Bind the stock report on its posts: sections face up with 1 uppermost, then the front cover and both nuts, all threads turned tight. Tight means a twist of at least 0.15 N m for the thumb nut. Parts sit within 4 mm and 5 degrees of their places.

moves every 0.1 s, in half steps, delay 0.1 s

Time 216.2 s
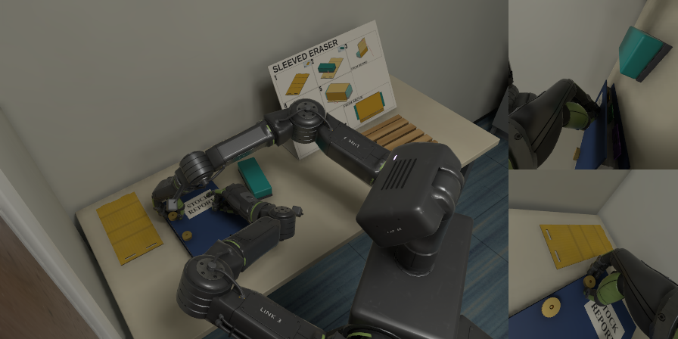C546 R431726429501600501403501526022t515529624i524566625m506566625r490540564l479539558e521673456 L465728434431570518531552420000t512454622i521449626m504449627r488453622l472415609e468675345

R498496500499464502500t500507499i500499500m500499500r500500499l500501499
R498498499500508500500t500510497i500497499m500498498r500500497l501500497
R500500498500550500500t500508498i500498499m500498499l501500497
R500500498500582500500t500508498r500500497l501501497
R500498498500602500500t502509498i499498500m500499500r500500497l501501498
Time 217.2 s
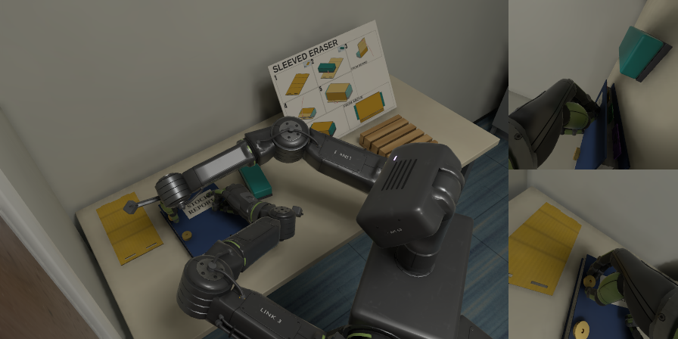C546 R431725429500600499473501596018t513530624i523564625m506563624r490540559l479540553e508673434 L465728434431570518531552420000t512454622i521449626m504449627r488453622l472415609e469675345

R500498502502502501500t500499500i500501500m500501500l500500501
R499500504502456501500t500497500i500503500m500504500
R499498502500416500500t500496500i500504500m500504500
R500498502498396500500i500503500
R500498500498392500500t502501500i500498500m500499501r500500506l500499506
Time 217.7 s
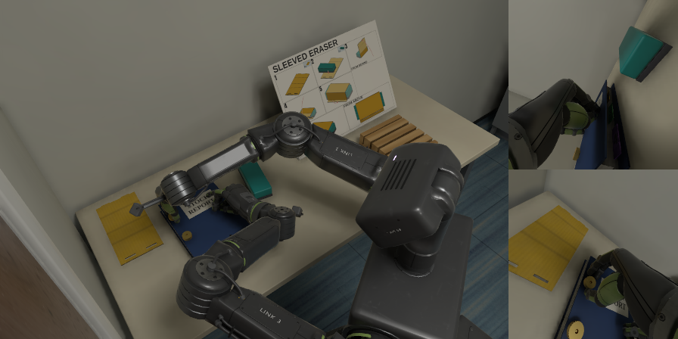C546 R431725429501600500432500573026t513526624i523568625m506567624r490540560l479540554e515671447 L465728434431570518531552420000t512454622i521449626m504449627r488453622l472415609e469675345

R500498498499396502500t502501500i500496500m500498502
R500498498499400502500
R500498500499420502500t501503500i500501500m500501500
R500498500500450502500t501508499i500499500m500499499r500501499l501500499
R500498498500492500500t501512497i500497499m500497498r500500497l501500497
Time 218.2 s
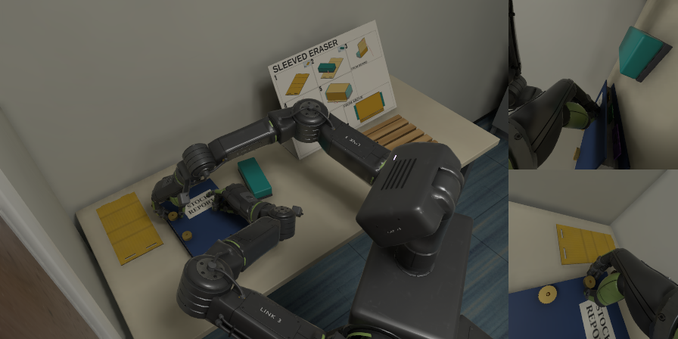C546 R431726429500600501400500503022t515529624i523566625m506566625r490540566l479539560e524677460 L465728434431570518531552420000t512454622i521449626m504449627r488453622l472415609e469675345

R500498498500536500500t501512497i500495499m500496499
R500500498500570500500m500496499r500500497l501500497
R500500498500594500500r500500497l501500497
R500498498500610500500t503510498i499495499
R498498500502616500500t504510498r500500497l500500498
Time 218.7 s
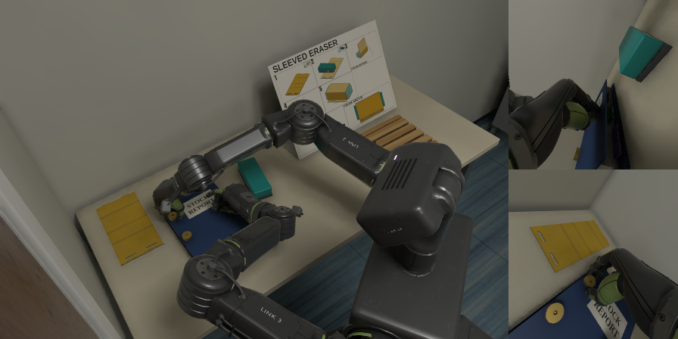C546 R431726429500600499423501564017t513531624i524564625m506562624r491540561l480539555e517672450 L465728434431570518531552420000t512454622i521449626m504449627r488453622l472415609e469675345

R498500500504608499500r499500497l500500498
R500500500504592499500i499497499m500499500l500500498
R500498500502562500500t503506499i499499500r500500499l500500499
R500498500502520501500t500501500i500499500m500500499r501500501l500500501
R499500502500474502500t500498500i500501500m500502500
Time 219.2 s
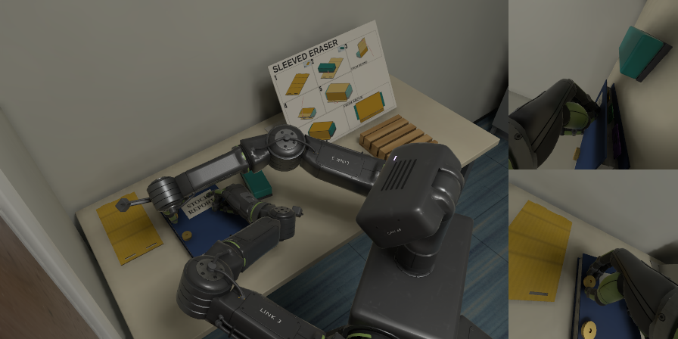C546 R431725429500600500477500597018t513530624i524564625m506562624r491540559l479539553e508673433 L465728434431570518531552420000t512454622i521449626m504448627r488453622l472415609e469675345

R499500504500430500500t500496500i500504500m500504500
R500498502500402500500t500496500i500505500m500505501r500500501
R502498501498392500500i500503500m500503500
R502498500498394500500t502505500i500499500m500501501r499500506l500500505
R500498498499400502500t503510498i500496499m500498500r499501505l500500504
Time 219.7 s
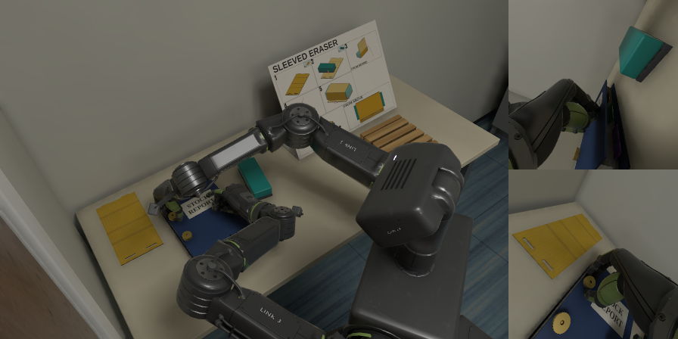C546 R431726429501600500412501547026t513526625i524568625m506567624r491540561l479539555e519672454 L465728434431570518531552420000t512454622i521449626m504449627r488453622l472415609e468675345

R498498499499410502500t502504500i500496500m500497501r499501505l500500504
R498498500499438502500t501503499i500499500m501500500
Rt500507498i500499500m500499499r500500499l500500499
R500498500500518500500t500510497i499498499m500498498r500500497l501500497
R500498500500556500500t500508498m500499499
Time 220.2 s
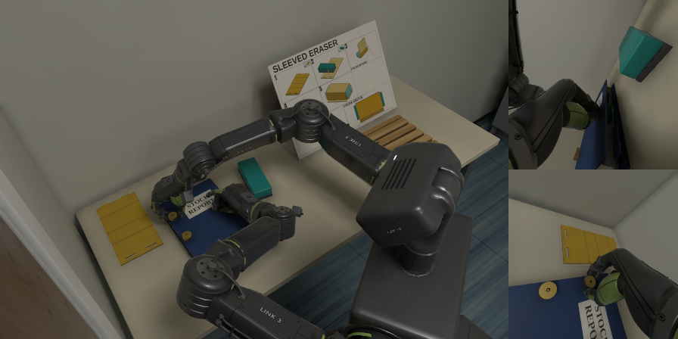C546 R431726429500600500400500510019t515530624i524565625m506564624r490540564l479539558e524676460 L465728434431570518531552420000t512454622i521449626m504449627r488453622l472415609e469675345

R500500498500586500500t500508498m500499500r500500497l501501497
R500500498502606500500t502510498i500497499m500499500r500500497
R498498499502616500500l500500498
R498498500502614500500t504510498i500496500m500498500r500500497l500500498
R498498500502598500500l500500498
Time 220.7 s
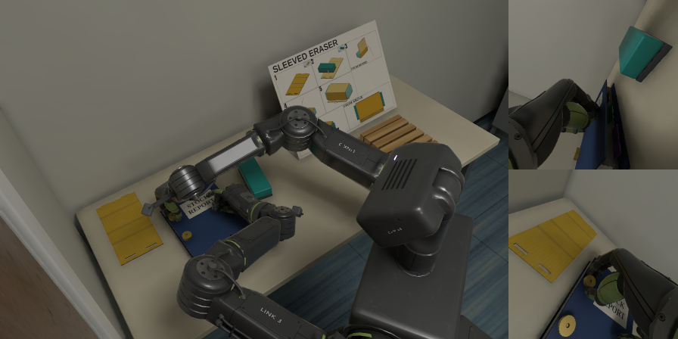C546 R431726429500600499448501586018t513531624i524564625m506563624r490540560l479540554e512672442 L465728434431570518531552420000t512454622i521449626m504449627r488453622l472415609e469675345

R498498500502576500500t503508498i499498500m500499500
R500498502502536500500t501503499i500500499m500500499r500500501l500500501
R500500502502494501500t500499500i500502499m500502500
R499500504500448502500t500497500i500503500m500504500
R499498502500412500500t500497500i500504500m500504500
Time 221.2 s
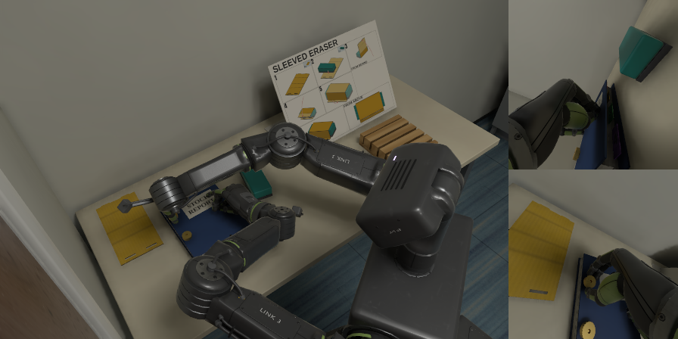C546 R431726429500600500461500592022t513528624i524566624m506565624r490540560l479540554e510672438 L465728434431570518531552420000t512454622i521449626m504448627r488453622l472415609e469675345

R500498502500394500500i500501500m500502500
R500498500498392500500t502501500i500497500m500498501r500500506l500499506
R500498500498396500500t502501500i500498501m500498502
R500498500499402502500i500498501m500497501
R500496500499428502500t501503500i500501500m500501500
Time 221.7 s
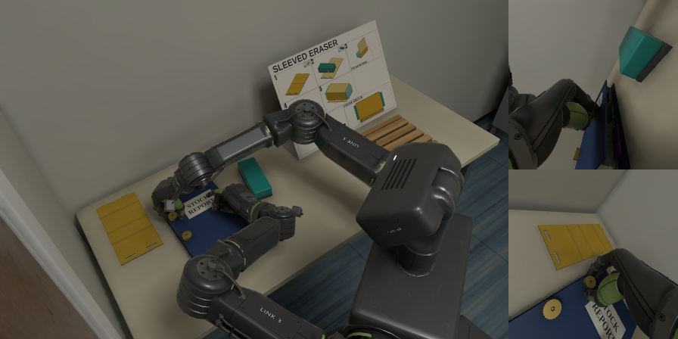C546 R430726429501600500402501520023t514527624i524566625m506565625r490540566l478539560e523675458 L465728434431570518531552420000t512454622i521449626m504449627r488453622l472415609e469675345

R500498498499458502500t501508499i500498499m500498499r500500499l501501499
R500498498500500500500t501512498i500496499m500497499r500500497l501500497
R500500500500544500500t501512497m500496498l501500497
R500500498500576500500i499495499m500496499r500500497l501500497
R500500498500598500500t502511497i499495499r500500497l501500497
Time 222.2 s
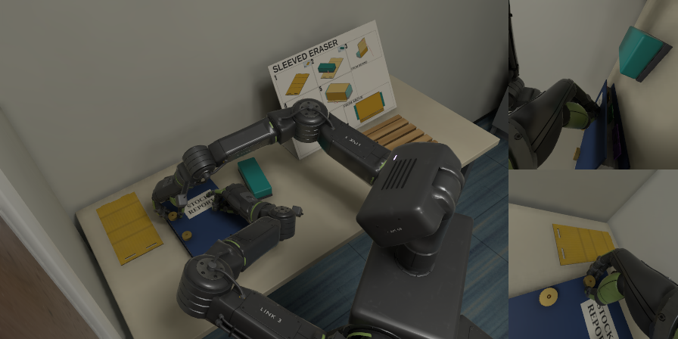C546 R431726429500600500403500524017t513531624i524564625m506562624r490540563l479539557e523675459 L465728434431570518531552420000t512454622i521449626m504449627r488453622l472415609e469675345

R498500499502612500500r500500497
R498500499502618500500t504510497r500500497l500500498
R500500500502606500500r500500497l500500498
R500500500502588500500t505510498i499497499m500499500l500500498
R500500500502558500500t505509498r499501498l500501498
